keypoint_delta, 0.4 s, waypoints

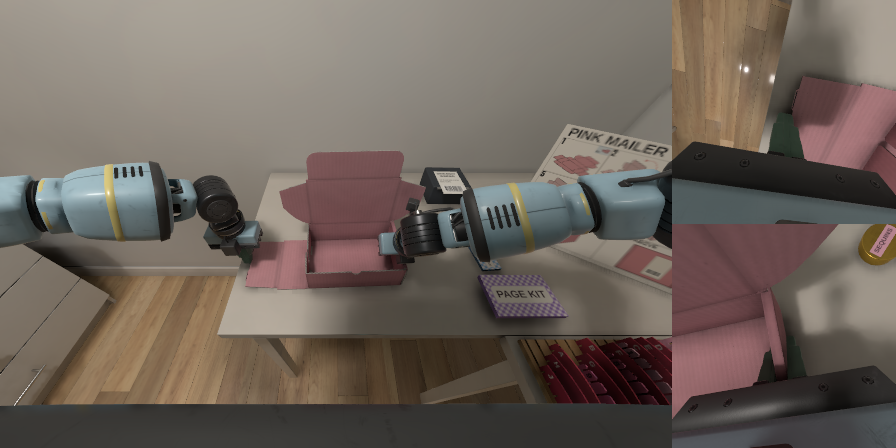R 154 495 358, -1 87 49, 100 -2 5, 9. L -232 496 328, 1 100 2, 100 -1 3, 0. Base. Head 0 48. Camera 518, 0 74 67, 100 0 0

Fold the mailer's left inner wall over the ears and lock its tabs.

R497510499514498502496498501 L502468501523496500523500500 B500500500
